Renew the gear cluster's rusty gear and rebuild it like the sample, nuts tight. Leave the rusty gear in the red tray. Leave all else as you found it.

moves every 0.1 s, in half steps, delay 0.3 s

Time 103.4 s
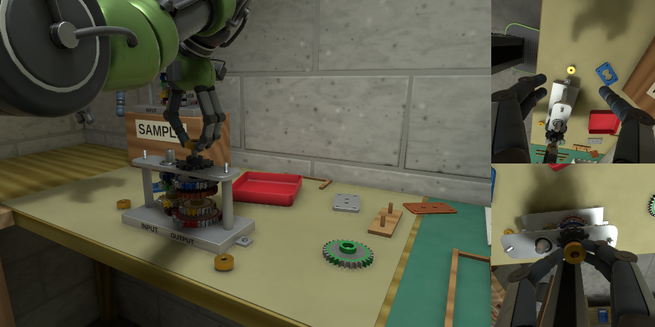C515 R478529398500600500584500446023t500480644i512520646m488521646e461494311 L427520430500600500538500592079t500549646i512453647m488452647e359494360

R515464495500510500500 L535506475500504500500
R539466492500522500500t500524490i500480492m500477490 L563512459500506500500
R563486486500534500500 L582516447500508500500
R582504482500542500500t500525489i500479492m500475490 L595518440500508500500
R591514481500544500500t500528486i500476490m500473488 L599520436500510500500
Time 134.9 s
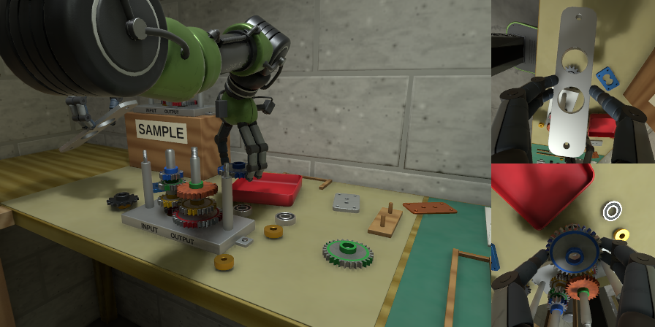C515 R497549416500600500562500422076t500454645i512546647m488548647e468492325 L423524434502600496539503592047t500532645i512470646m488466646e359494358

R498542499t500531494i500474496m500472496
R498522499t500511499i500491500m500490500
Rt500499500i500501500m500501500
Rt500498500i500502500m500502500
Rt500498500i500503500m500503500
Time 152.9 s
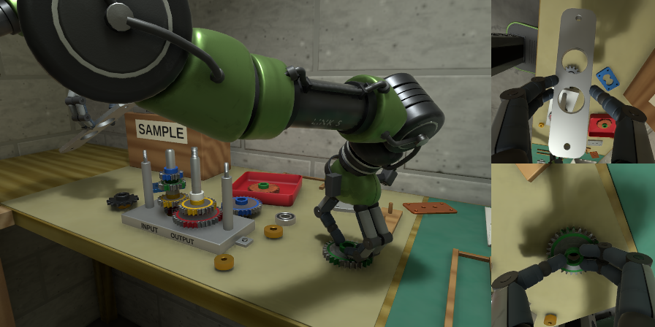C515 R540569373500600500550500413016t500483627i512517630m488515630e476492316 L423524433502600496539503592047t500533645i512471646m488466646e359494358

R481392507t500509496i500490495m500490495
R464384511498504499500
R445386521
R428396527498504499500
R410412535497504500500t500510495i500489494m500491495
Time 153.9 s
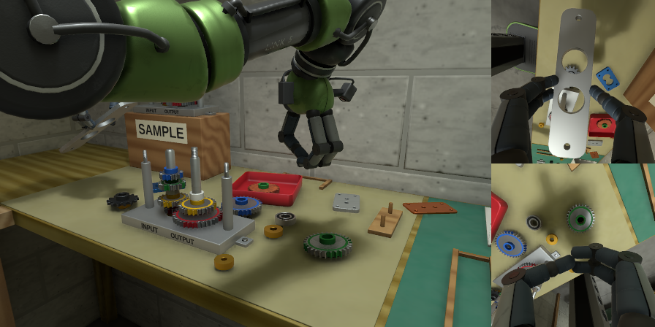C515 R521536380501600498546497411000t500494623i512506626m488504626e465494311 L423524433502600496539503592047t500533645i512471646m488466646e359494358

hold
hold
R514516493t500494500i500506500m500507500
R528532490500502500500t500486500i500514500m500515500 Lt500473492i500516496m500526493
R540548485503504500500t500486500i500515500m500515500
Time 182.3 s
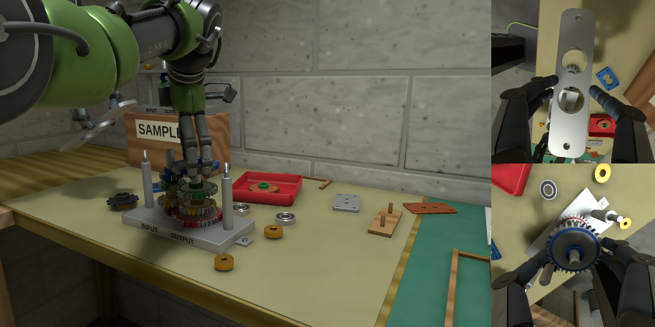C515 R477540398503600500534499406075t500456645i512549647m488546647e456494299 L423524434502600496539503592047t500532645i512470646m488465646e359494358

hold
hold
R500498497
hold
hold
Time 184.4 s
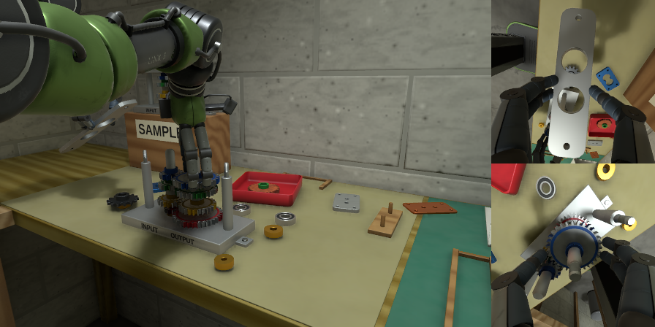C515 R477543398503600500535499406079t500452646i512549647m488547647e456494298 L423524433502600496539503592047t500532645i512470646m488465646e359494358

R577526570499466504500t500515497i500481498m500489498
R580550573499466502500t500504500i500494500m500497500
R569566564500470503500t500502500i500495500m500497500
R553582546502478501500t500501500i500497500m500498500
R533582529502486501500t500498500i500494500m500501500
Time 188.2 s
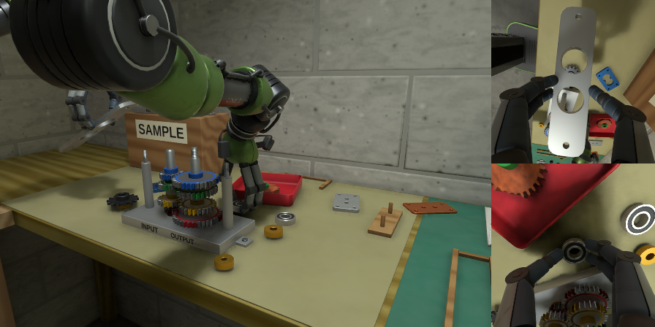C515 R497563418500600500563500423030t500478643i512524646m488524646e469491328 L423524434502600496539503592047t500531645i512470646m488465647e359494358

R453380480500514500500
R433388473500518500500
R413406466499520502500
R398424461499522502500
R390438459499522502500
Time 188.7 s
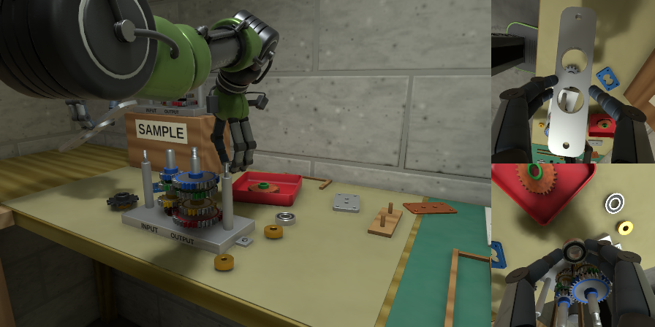C515 R492541416501600501557500418030t500478643i512524646m488524646e466493323 L423524433502600496539503592047t500531645i512470646m488465647e359494358

R393452459500522500500
R414480467500516500500
R442508475500512500500
R469518486t500531485i500470487
hold
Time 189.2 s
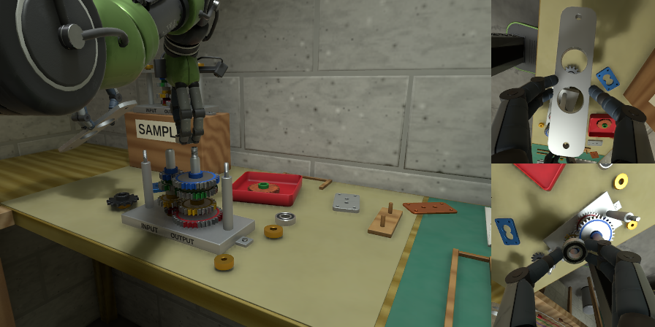C515 R470527408501600500543500410030t500478643i512524646m488524646e460494312 L423524433502600496539503592047t500531645i512470646m488465647e359494358

hold
hold
hold
R498500499496500499500
R499502502493500496500
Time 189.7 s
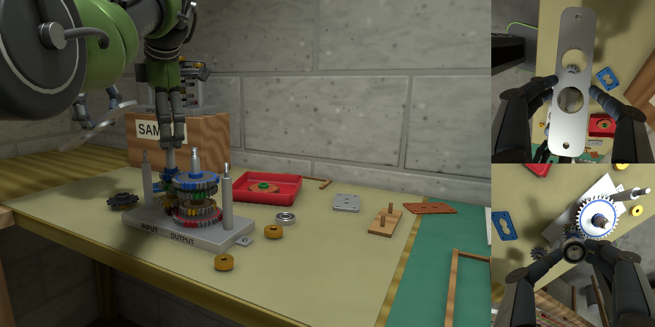C515 R465529406501600500540500408030t500478643i512524646m488524646e459495307 L423524434502600496539503592047t500531645i512470646m488465647e359494358

R499504502493500496500
R500506500
R500514497
R500522497
R498530496
R498534499
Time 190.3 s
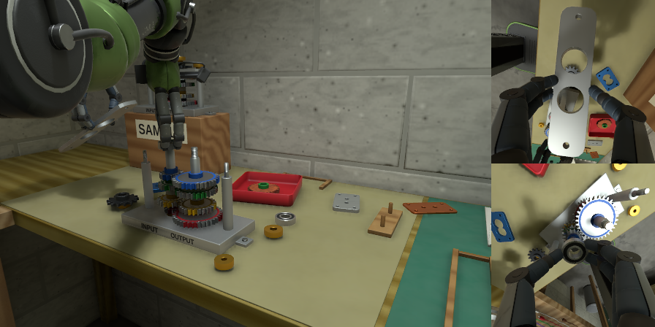C515 R465530406502600496540496408030t500478643i512524646m488524646e459494309 L423524434502600496539503592047t500531645i512470646m488465647e359494358

R498532499
R498528499
R500526497
R500532497
R500532497
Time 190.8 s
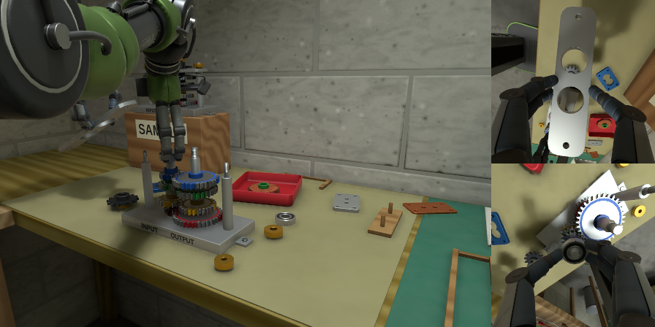C515 R465536406502600496540496408030t500478643i512524646m488524646e459494308 L423524433502600496539503592047t500531645i512470646m488465647e359494358

R500532497
hold
hold
Rt500532484i500471489m500472489
hold
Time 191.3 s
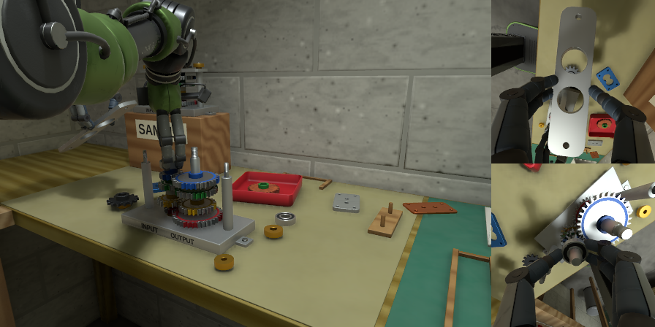C515 R465540406502600496540496408030t500478643i512524646m488524646e459494307 L423524433502600496539503592047t500531645i512470646m488465647e359494359

hold
R498510496
R498504496t500525490i500477493m500478493
Rt500509497i500492498m500492498
R500504497t500499500i500501500m500501500
Rt500498500i500502500m500502500
Rt500497500i500502500m500502500
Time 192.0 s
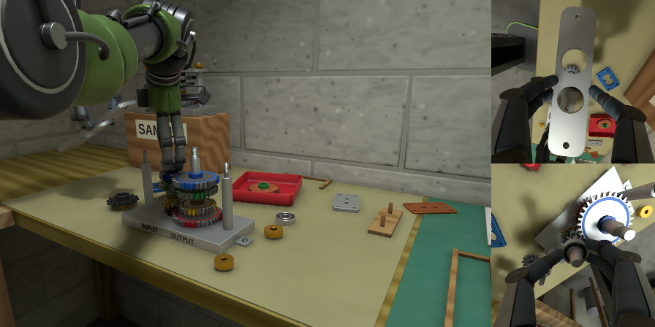C515 R465540406503600496540496408030t500478643i512525646m488525646e459495307 L423524433502600496539503592047t500531645i512470646m488465647e359494359

Rt500497500i500503500m500503500
Rt500497500
hold
Rt500497501i500502500m500502500
Rt500496502
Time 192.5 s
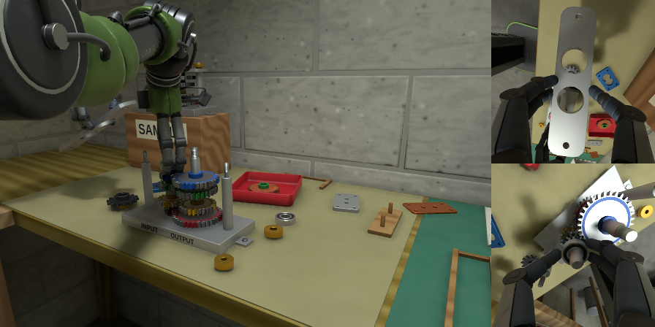C515 R465541406502600496540495408038t500474643i512529646m488529646e459495307 L423524434502600496539503592047t500531645i512470646m488465647e359494359

R500494497t500494502i500503500m500503500
R500476497i500503500m500503500
R500450497
R510420498t500498500
R525404498502500501500
R561428498
R593470497502500501500 Lt500474492m500528491
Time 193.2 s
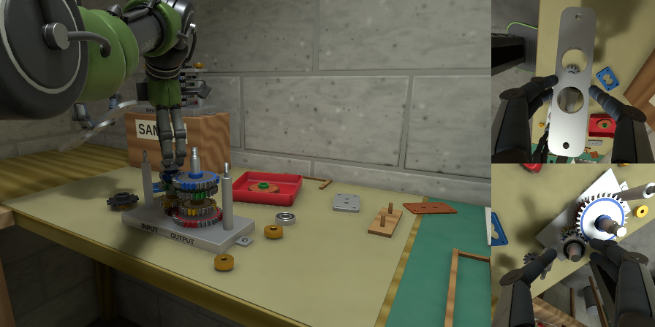C515 R465534406502600496540496408050t500466645i512533646m488533646e459494308 L423524433502600496539503592047t500531645i512470646m488465647e359494358

R613518496502500501500
R617550497
R617570497503500500500
R615576497503500500500
R615576497503500500500
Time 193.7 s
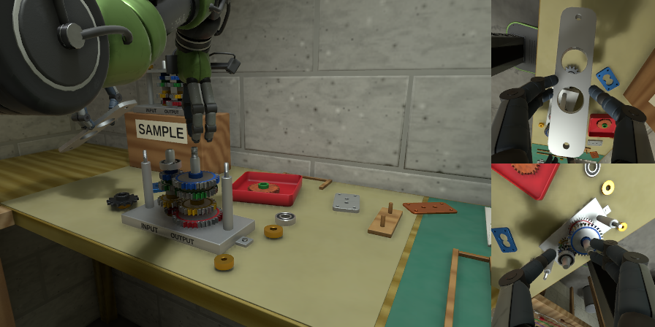C515 R481527406501600497540497408051t500466645i512533646m488533646e460494312 L423524434502600496539503592047t500532645i512470646m488465646e359494358

R612576497503500500500
R612576497503500500500
R606576498503500500500
R581572499503500500500
R551564497
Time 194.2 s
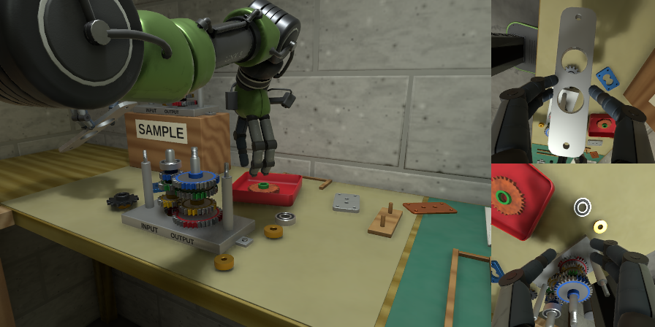C515 R505543406500600499540499408051t500465645i512533646m488533646e465494317 L423524433502600496539503592047t500532645i512470646m488465646e359494358

R524548497
R507532498
R500520497
R498516499
hold
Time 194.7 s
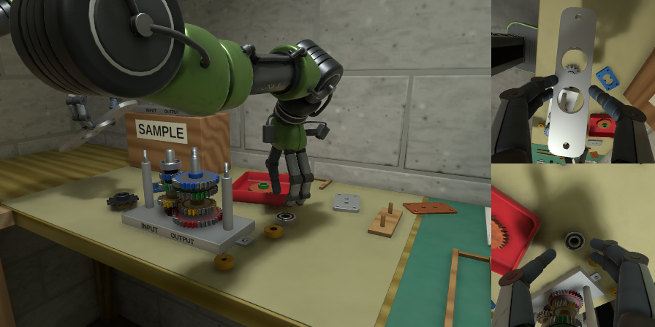C515 R519557406499600500540500408051t500465645i512533646m488533646e472492323 L423524433502600496539503592047t500532645i512470646m488465646e359494358

hold
hold
hold
R497516497
R498532496
R498540496t500504500i500497500m500497500
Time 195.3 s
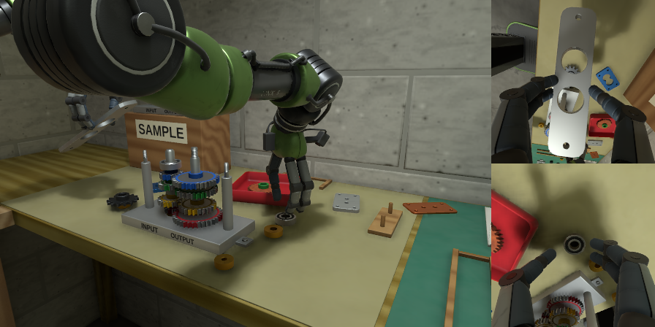C515 R519560406500600500540500408051t500465645i512533646m488533646e472492323 L423524433502600496539503592047t500532645i512470646m488465646e359494358

R500536497t500501500i500500501m500500501
R498524499t500505499i500496500m500496500
Rt500499500i500501500m500500501
Ri500500499
Rt500503501i500496500m500496500
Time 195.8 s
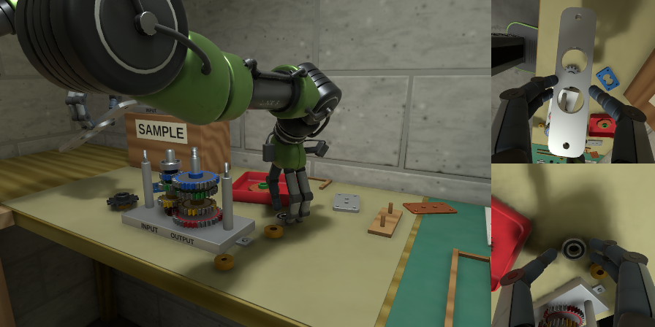C515 R519566406500600500540500408048t500467645i512532647m488532646e473492324 L423524433502600496539503592047t500532645i512470646m488465646e359494358

Rt500511500i500488500m500488500
Rt500512500
Rt500507498i500495499m500494499
Rt500519492i500486495m500484495
Rt500532484i500476490m500474490
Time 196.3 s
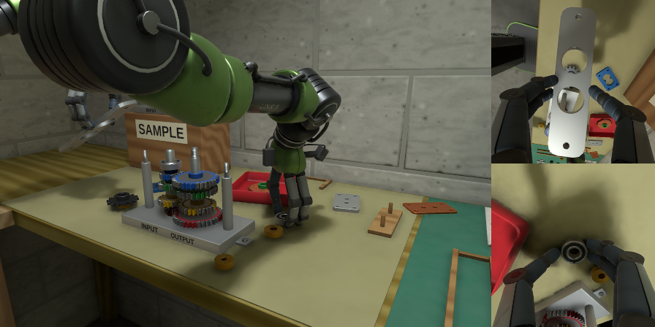C515 R519567406500600500540500408036t500474646i512526647m488526647e473492324 L423524433502600496539503592047t500532645i512470646m488465646e359494358

Rt500534482i500472488m500471488
Ri500471488m500469487
Rt500532484
hold
hold
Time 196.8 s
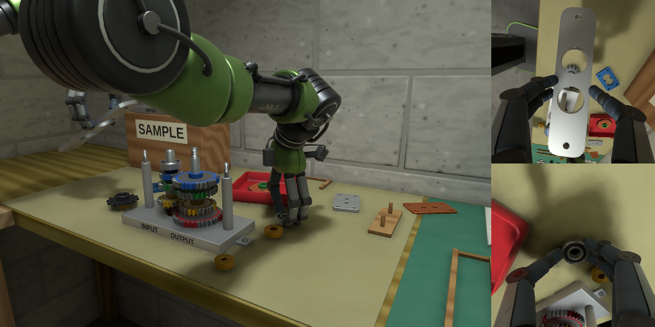C515 R519567406500600500540500408030t500478643i512524646m488525646e473492324 L423524433502600496539503592047t500532645i512470646m488465646e359494358

R498488499
R497472497
R494446498
R487426497
R471408493
R451402489
R431404485
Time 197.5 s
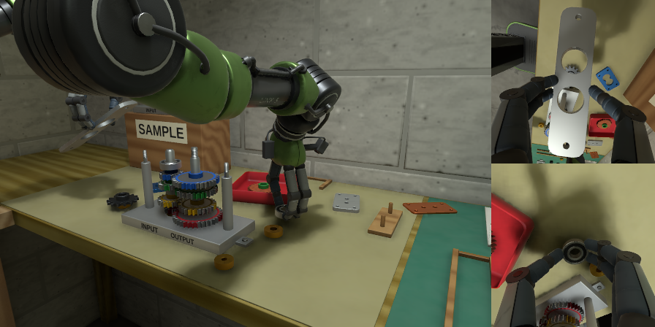C515 R518560406500600500540500408030t500478643i512524646m488525646e472492322 L423524434502600496539503592047t500532645i512470646m488465646e359494358

R415412481
R407420479
R401424479
R401428479
R401428479
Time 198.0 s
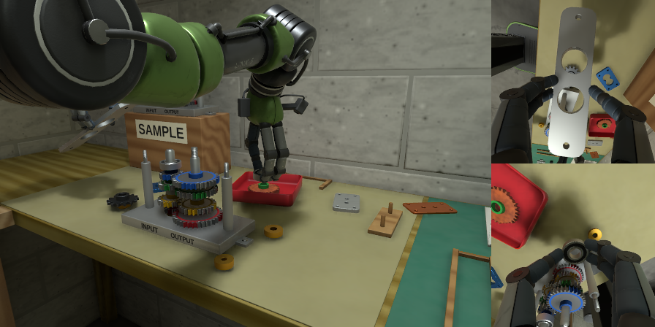C515 R506543403500600500540500408030t500478643i512524646m488525646e466494316 L423524433502600496539503592047t500532645i512470646m488465646e359494358

R404430479
R408438480
R428468485
R451500489
R476512494t500531485i500470487
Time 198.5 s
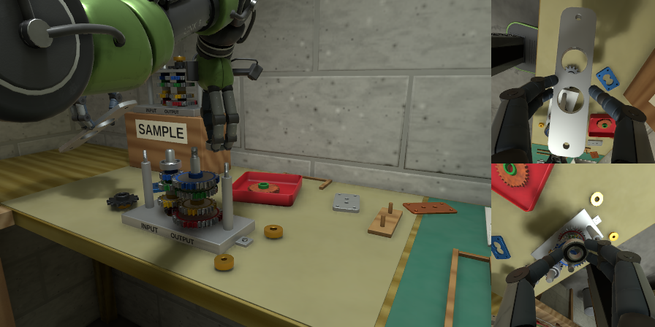C515 R486528399501600500540500408030t500478643i512524646m488525646e459495307 L423524433502600496539503592047t500532645i512470646m488465646e359494358

R490510496
hold
hold
hold
R498500499495500496500
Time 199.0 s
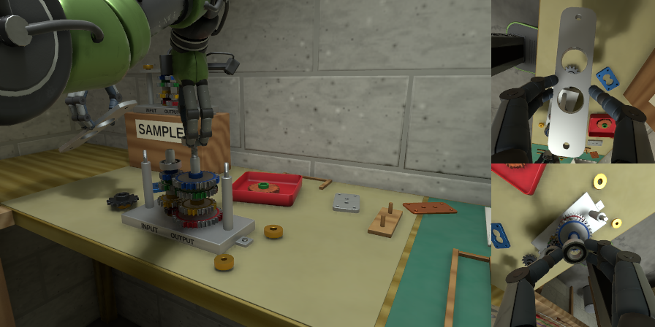C515 R478527398500600500540500408030t500478643i512524646m488525646e457494303 L423524433502600496539503592047t500532645i512470646m488465646e359494358

R499500502491500495500
R499502502491500495500
R500506500
R500512500
R500520497
R500530497
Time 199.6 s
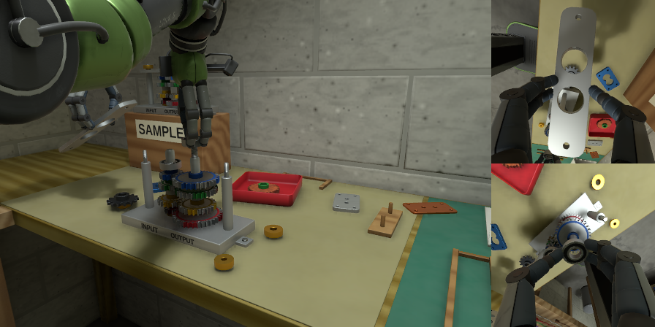C515 R478527398502600496540496408030t500478643i512524646m488525646e458495305 L423524433502600496539503592047t500532645i512470646m488465646e359494358

R500538497
R498538499
R498534499
R498528499
R498524496
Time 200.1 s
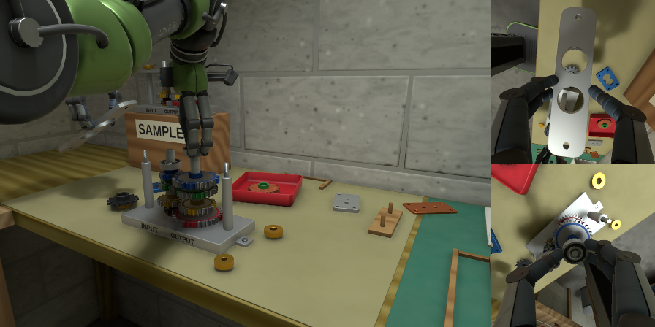C515 R478532398503600496540495408030t500478643i512524646m488525646e458495304 L423524433502600496539503592047t500532645i512470646m488465646e359494358

R498526496
R500528497
R500530497
R500528497t500530486
R498522496
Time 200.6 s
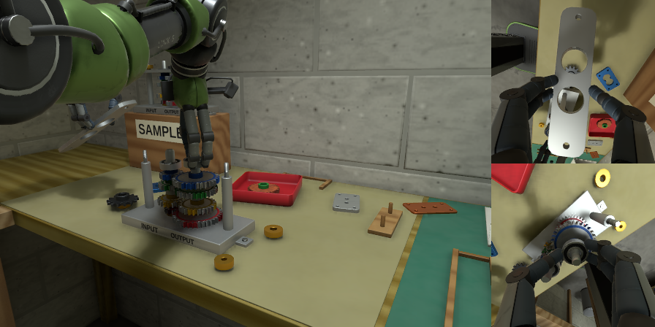C515 R478537398503600496540495408030t500478643i512524646m488525646e458494303 L423524433502600496539503592047t500532645i512470646m488465646e359494359

R498516496
Rt500532483i500472489m500470488
hold
hold
R498508496
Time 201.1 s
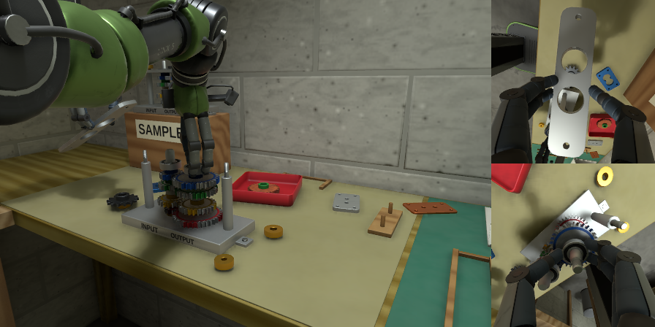C515 R478540398503600496540495408030t500478643i512524646m488525646e458494303 L423524433502600496539502592047t500532645i512470646m488465646e359494359

R500502494t500525489i500478492m500477492
Rt500509497i500492498m500492498
Rt500499500i500501500m500501500
Rt500498500i500502500m500502500
Rt500497500i500502500m500502500
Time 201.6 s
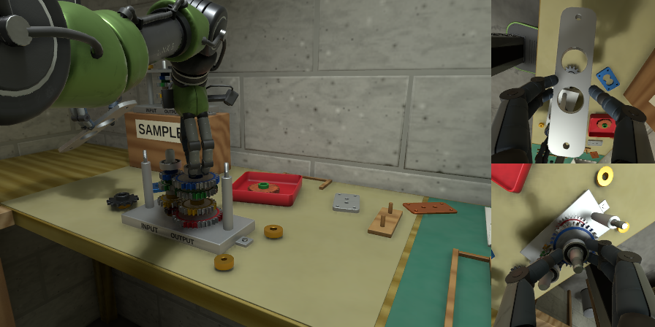C515 R478540398503600496540495408030t500478643i512525646m488525646e458495303 L423524433502600496539503592047t500532645i512470646m488465646e359494359

Rt500497500i500503500m500503500
Rt500497500
R498498499
R498494499t500496502m500499500
R498478499t500500502i500497500m500496500
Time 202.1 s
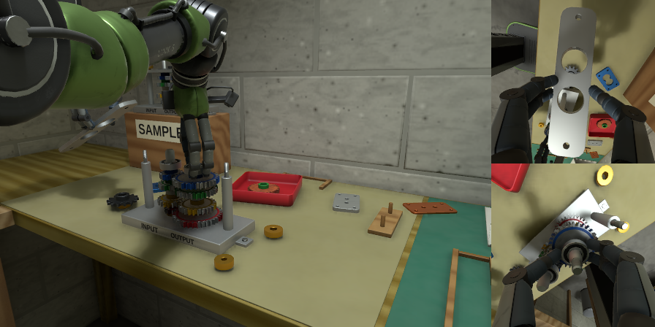C515 R478540398503600496540495408039t500474643i512529646m488530646e457494303 L423524434502600496539503592047t500532645i512470646m488465646e359494359

R501454498500498500500t500498502i500499500m500498500 L503498497
R502426494502492501500t500503500i500497500m500497500 L520498486503502505500
R509412484502486501500t500499500i500501500m500501500 L542498470504504511500
R523430459502476501500 L572498452506508521500
R538466432502468501500 L595498437506510527500
